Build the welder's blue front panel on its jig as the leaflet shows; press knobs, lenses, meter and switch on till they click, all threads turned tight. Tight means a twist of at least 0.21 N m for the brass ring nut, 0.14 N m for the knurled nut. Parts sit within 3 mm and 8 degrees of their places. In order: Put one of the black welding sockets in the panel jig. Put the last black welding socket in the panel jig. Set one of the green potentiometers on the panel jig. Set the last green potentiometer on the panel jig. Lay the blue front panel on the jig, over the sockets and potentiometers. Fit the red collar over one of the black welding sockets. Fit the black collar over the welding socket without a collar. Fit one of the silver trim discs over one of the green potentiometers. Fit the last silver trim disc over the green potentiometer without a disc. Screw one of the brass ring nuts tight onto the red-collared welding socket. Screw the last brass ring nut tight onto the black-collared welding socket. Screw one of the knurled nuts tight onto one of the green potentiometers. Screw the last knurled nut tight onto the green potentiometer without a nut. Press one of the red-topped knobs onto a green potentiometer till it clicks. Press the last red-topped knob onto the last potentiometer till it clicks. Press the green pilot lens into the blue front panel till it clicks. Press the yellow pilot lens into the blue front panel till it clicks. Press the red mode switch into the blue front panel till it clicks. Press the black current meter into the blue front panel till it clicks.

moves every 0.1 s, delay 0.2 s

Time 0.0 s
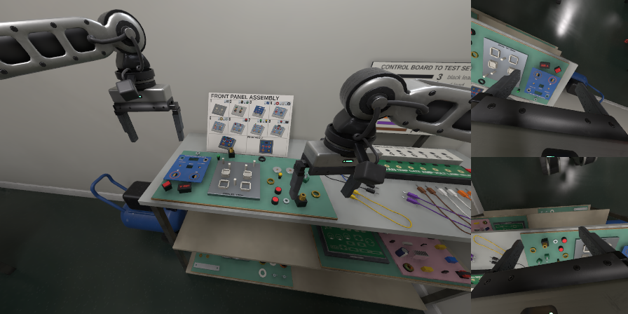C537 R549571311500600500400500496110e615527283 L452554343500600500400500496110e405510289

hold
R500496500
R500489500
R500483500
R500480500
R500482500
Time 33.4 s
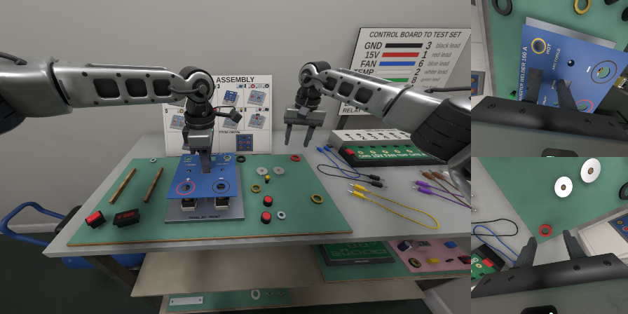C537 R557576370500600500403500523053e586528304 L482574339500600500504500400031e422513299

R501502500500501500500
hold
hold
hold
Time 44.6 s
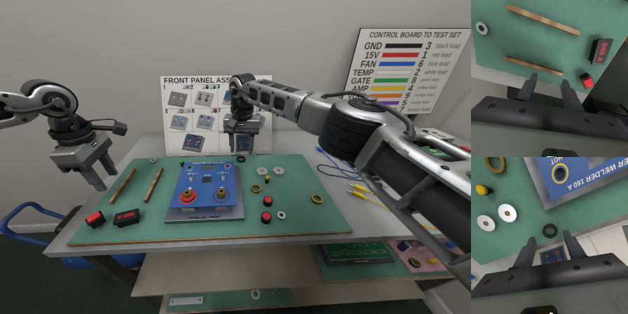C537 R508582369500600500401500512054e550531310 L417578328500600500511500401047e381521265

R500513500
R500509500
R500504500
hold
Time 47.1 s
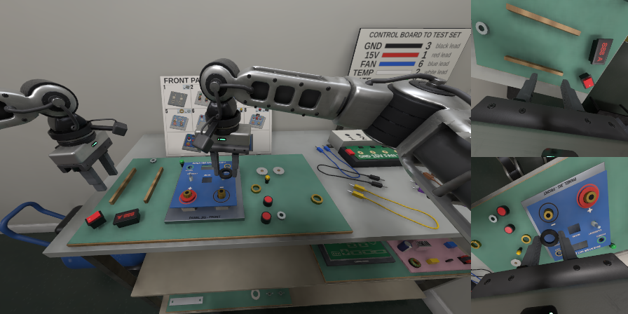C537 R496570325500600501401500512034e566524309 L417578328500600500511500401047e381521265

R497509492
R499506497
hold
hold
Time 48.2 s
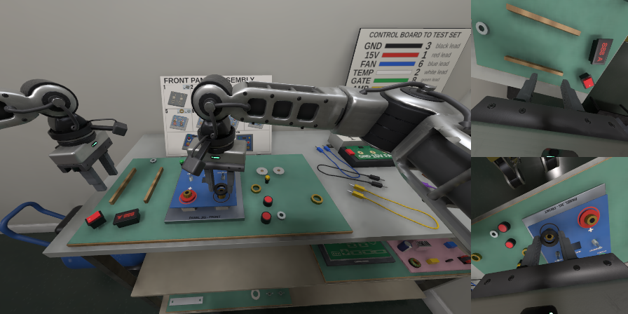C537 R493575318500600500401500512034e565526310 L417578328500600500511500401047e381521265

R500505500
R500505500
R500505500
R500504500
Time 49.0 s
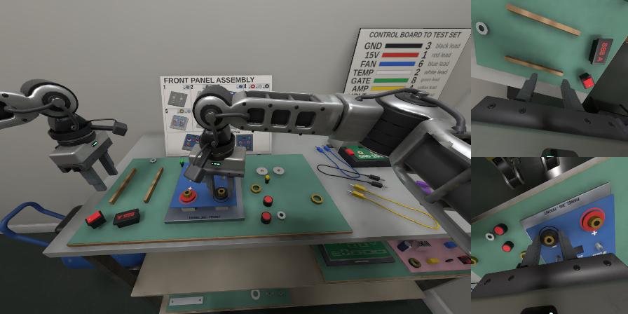C537 R493579318500600500401500512034e565528310 L417578328500600500511500401047e381521265

hold
hold
R500500500500500500510
hold
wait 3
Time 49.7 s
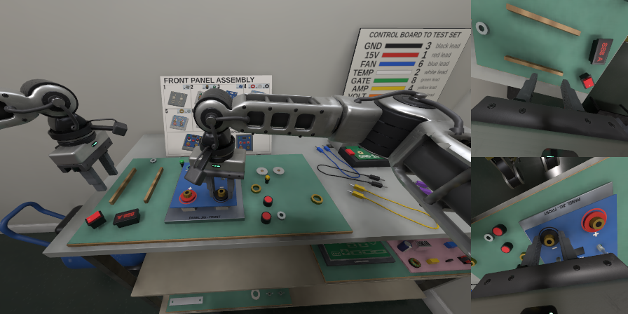C537 R493580318500600500401500512034e565529310 L417578328500600500511500401047e381521265

hold
R500495500
R500487500
R503481503500501500500
R510481507500503500500e506488498
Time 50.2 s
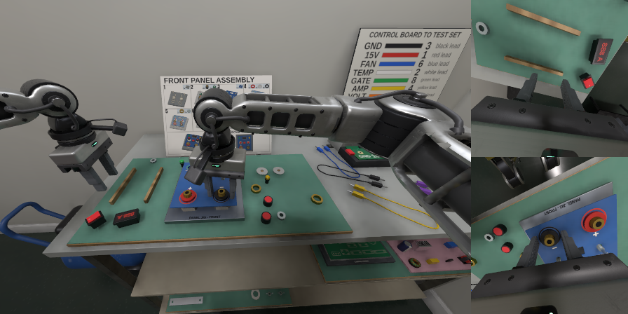C537 R493580318500600500401500512044e565528310 L417578328500600500511500401047e381521265

R520485515500507500503e517488496
R531489524500512500500e525494495
R539494530500515500500
R543497532500516500500
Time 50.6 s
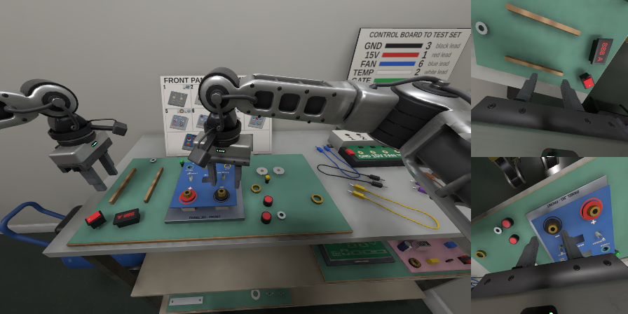C537 R498572321500600500401500517047e569524309 L417578328500600500511500401047e381521265

R544500533500516499504
R543503533500516499500
R543506533500516500500
R542508532500516500500
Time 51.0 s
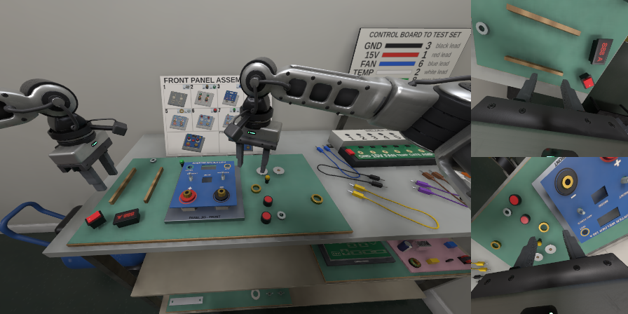C537 R515570335500600500408500539051e581524306 L417578328500600500511500401047e381521265

R537510528500514500503
R530511523500512500500
R521511516500508500500
R512511509500504499500
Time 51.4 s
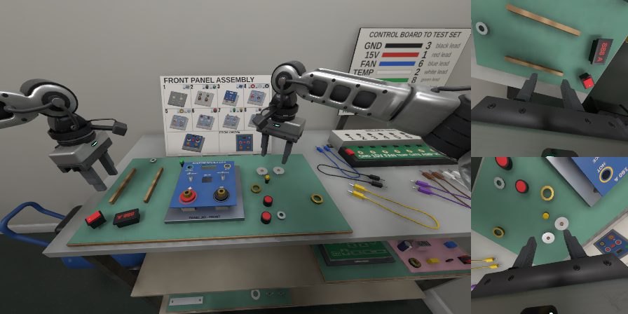C537 R533573348500600500419500559054e589527303 L417578328500600500511500401047e381521265

R505508504501502499500
hold
hold
R500500500
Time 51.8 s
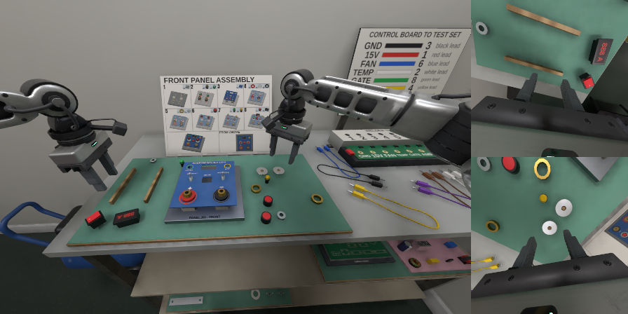C537 R539578353500600500424500565054e591529303 L417578328500600500511500401047e381521265

hold
R500505500
R500514500
R500522500
R500526500
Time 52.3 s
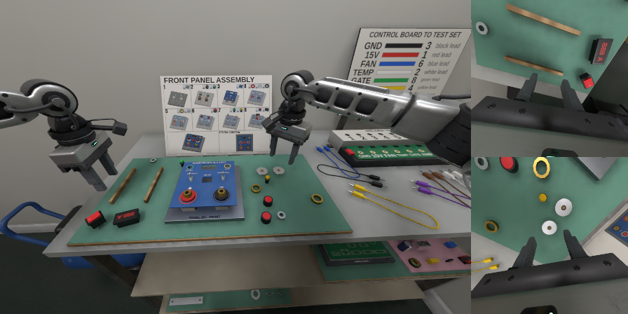C537 R539578353500600500425500566054e591529302 L417578328500600500511500401047e381521265

R500523500
R500517500
R500509500
hold
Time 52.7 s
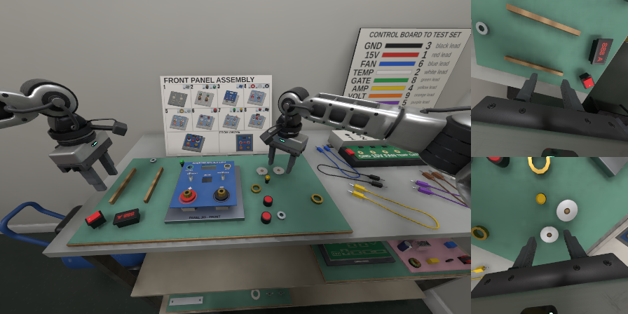C537 R539588353500600500425500566054e591534302 L417578328500600500511500401047e381521265

hold
R500500500500500500474
hold
hold
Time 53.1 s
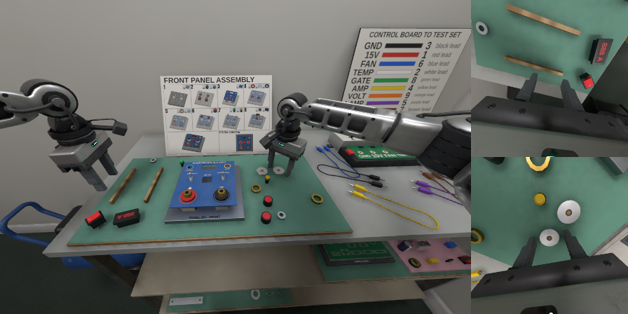C537 R539591353500600500425500566054e591535302 L417578328500600500511500401047e381521265

hold
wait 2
R500492500
R497483499500498500500
R485476493500494500500
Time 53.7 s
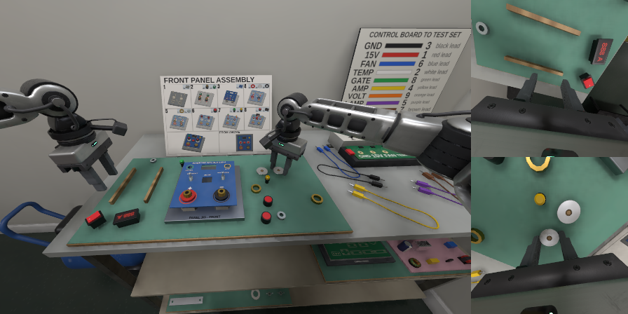C537 R539591353500600500425500566036e591535303 L417578328500600500511500401047e381521265

R470475487499489500500
R460476483500486500500
R456478481500484500500e475486509
R454480480500482500500e471485509
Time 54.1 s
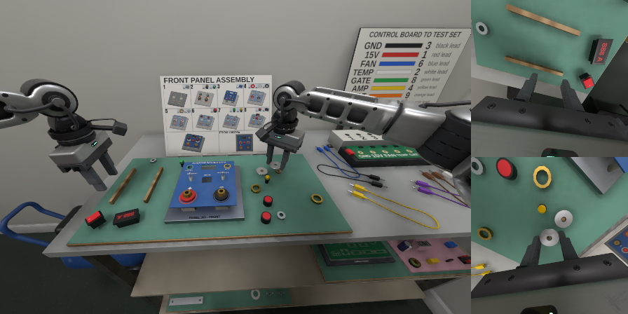C537 R533582350500600500419500559036e588531304 L417578328500600500511500401047e381521265

R453483480499482500500
R453487480499482500500
R455490480500483500500
R460494483500485501500
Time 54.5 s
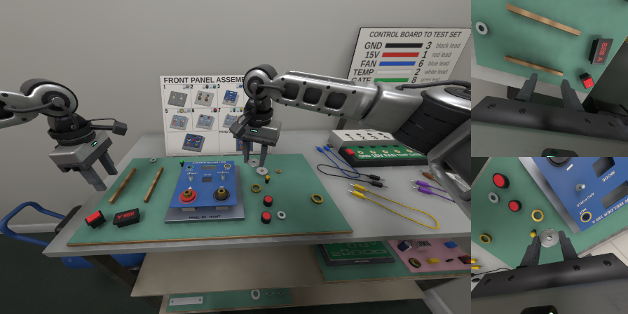C537 R516574343500600500408500540036e576525308 L417578328500600500511500401047e381521265

R468499486500488501500
R480505491500492501500
R490507496500496500500
R496505499
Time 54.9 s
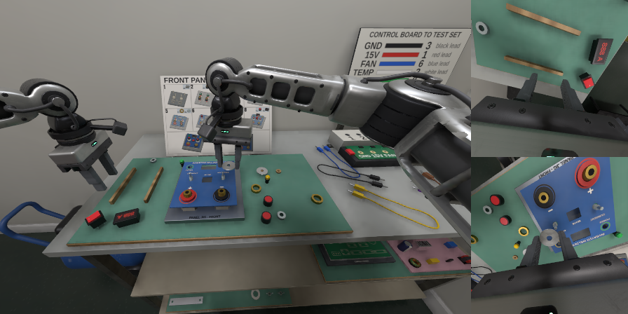C537 R498570335500600500401500517036e564524310 L417578328500600500511500401047e381521265

hold
hold
hold
R500501500
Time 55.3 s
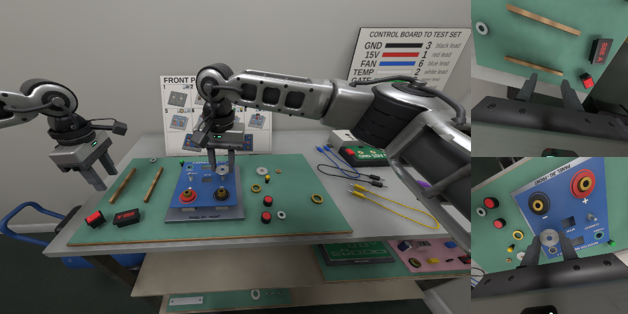C537 R494572333500600500401500512036e561525310 L417578328500600500511500401047e381521265

R500502500
R500503500
R500504500
R500505500
R500505500
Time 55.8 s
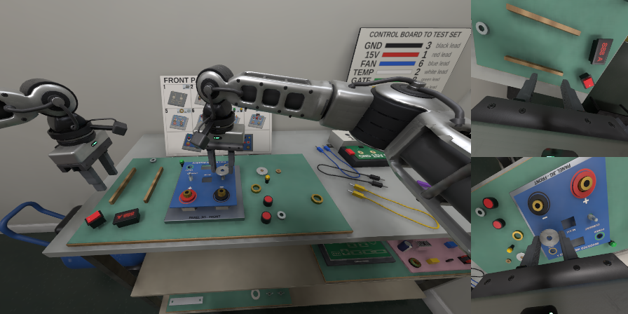C537 R493573333500600500401500512036e561525310 L417578328500600500511500401047e381521265

R500505500
R500505500
R500505500
R500505500
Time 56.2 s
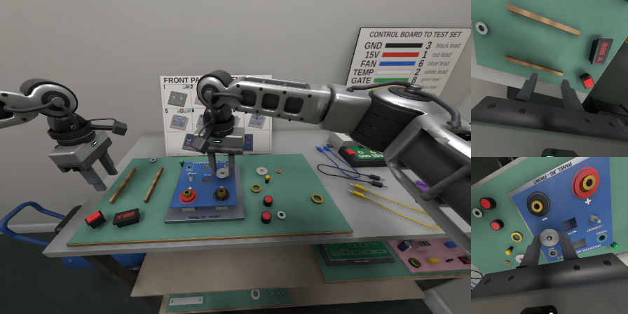C537 R494576333500600500401500512036e561526310 L417578328500600500511500401047e381521265

R500506500
R500506500
R500505500
R500505500
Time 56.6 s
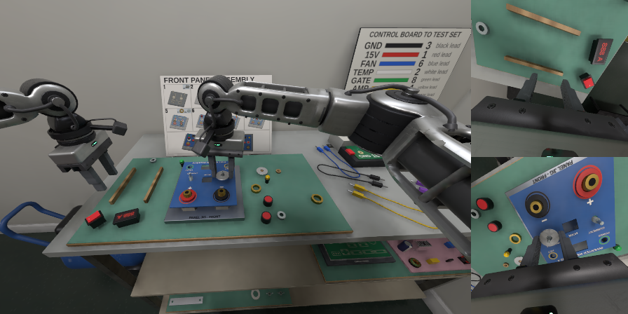C537 R493578333500600500401500512036e562527310 L417578328500600500511500401047e381521265

R501504500
hold
R500500500
hold
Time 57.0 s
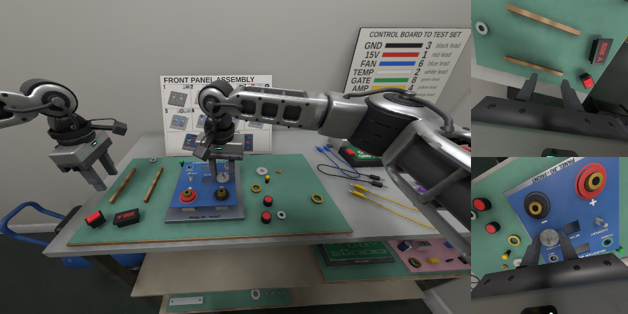C537 R494580333500600500401500512036e562528310 L417578328500600500511500401047e381521265

hold
R500500500500500500510
hold
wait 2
R500495500
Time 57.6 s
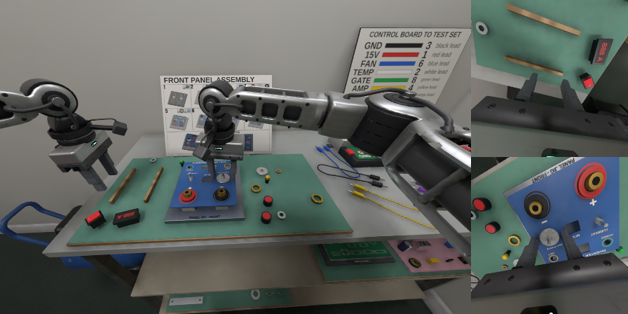C537 R494580333500600500401500512046e562528310 L417578328500600500511500401047e381521265

R500487500
R500481500
R500481500
R508485505500500500503
R523490514
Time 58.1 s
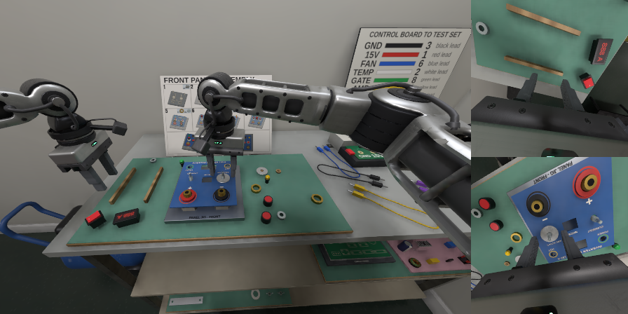C537 R494575333500600500401500512046e562526310 L417578328500600500511500401047e381521265

R535495521
R541500525
R542505526500500500504
R541508525
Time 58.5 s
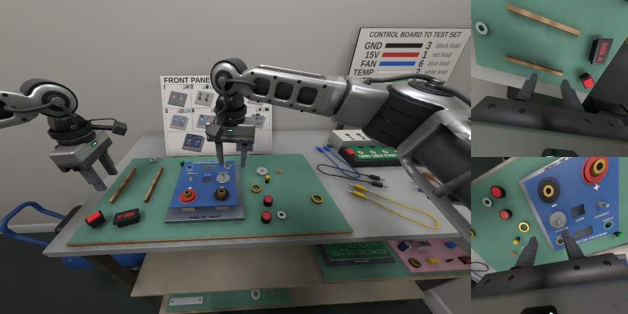C537 R502570338500600500401500512049e567524309 L417578328500600500511500401047e381521265

R536510521
R529512517
R520512512
R511510507
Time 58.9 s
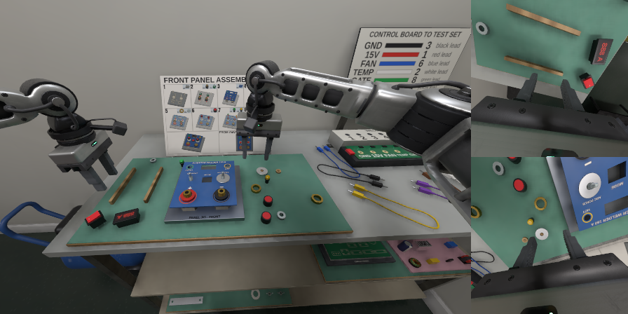C537 R519573348500600500401500512053e578526307 L417578328500600500511500401047e381521265

R504507503
hold
hold
hold
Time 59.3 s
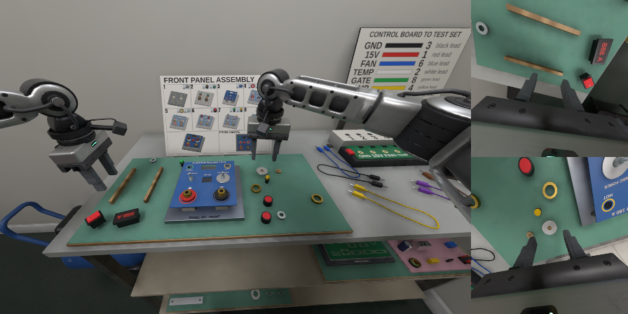C537 R525578352500600500401500512053e581529307 L417578328500600500511500401047e381521265

R500509500
R500519500
R500525500
R500524499
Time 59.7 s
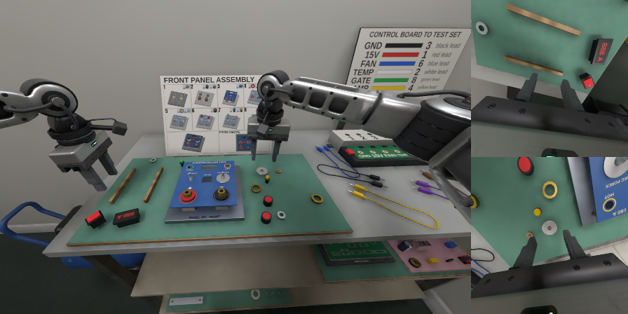C537 R525579352500600500401500512053e581529307 L417578328500600500511500401047e381521265

R500520499
R500513500
R499507500
hold
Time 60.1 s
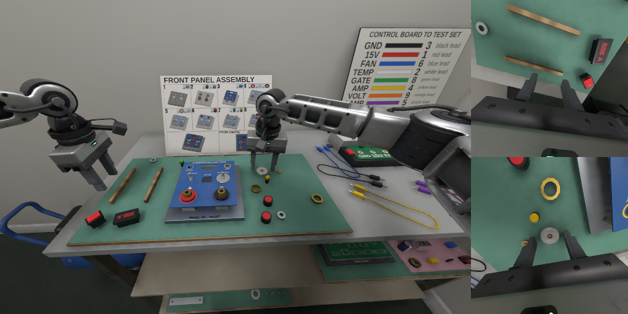C537 R525589352500600500401500512053e581534307 L417578328500600500511500401047e381521265

R500500500
R500499500500500500475
hold
R500500500
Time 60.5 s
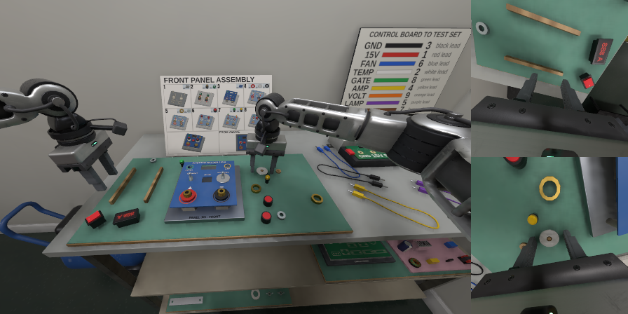C537 R525591352500600500401500512053e581535307 L417578328500600500511500401047e381521265

hold
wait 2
R500490500
R498480499
R486472495
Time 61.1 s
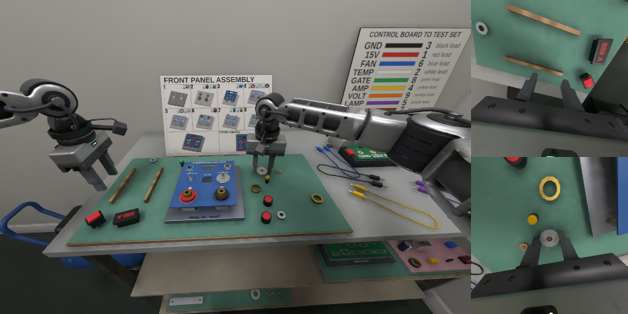C537 R525591352500600500401500512036e581535307 L417578328500600500511500401047e381521265

R473470490
R463472486
R457477484
R454482483
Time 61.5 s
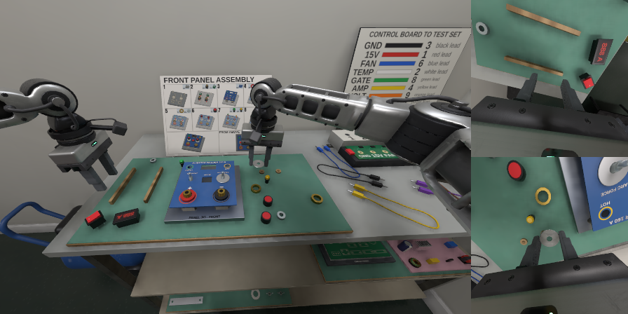C537 R519580350500600500401500512036e577530308 L417578328500600500511500401047e381521265

R453486483
R453489482
R453491482
R453495483
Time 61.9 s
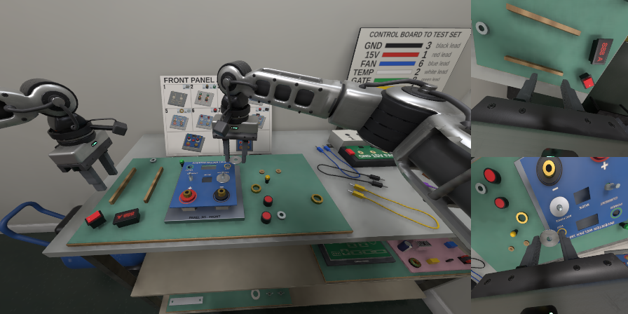C537 R500572343500600500401500512036e563526310 L417578328500600500511500401047e381521265

R455498484
R462502486
R471505489
R482508493
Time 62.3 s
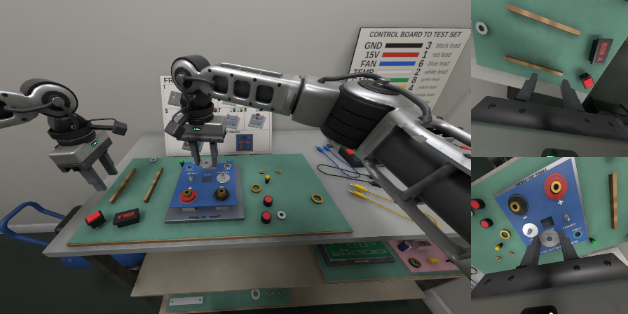C537 R480569335501600500401501512036e546524309 L417578328500600500511500401047e381521265

R491508497
R497505499
hold
hold
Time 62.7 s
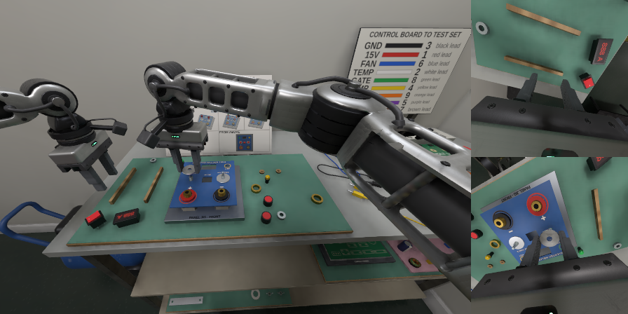C537 R471572332500600500401500512036e539525308 L417578328500600500511500401047e381521265

R500500500
hold
R500501500
R500502500
R500504500
R500505500
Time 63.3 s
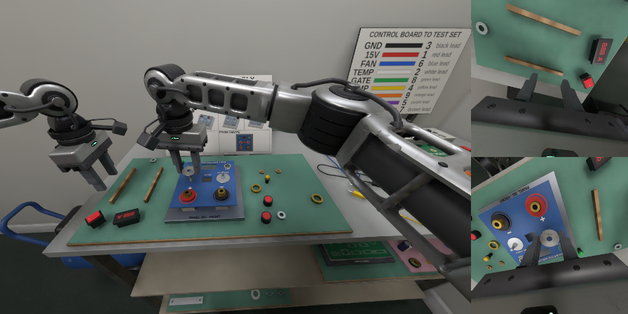C537 R471573332500600500401500512036e539525308 L417578328500600500511500401047e381521265

R500505500
R500505500
R500505500
R501506500
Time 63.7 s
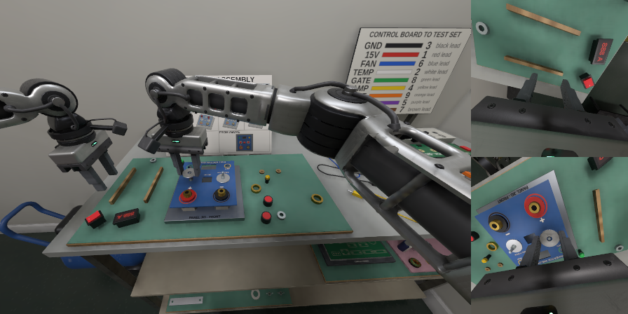C537 R471575332500600500401500512036e539526308 L417578328500600500511500401047e381521265

R500506500
R500506500
R500505500
R500505500
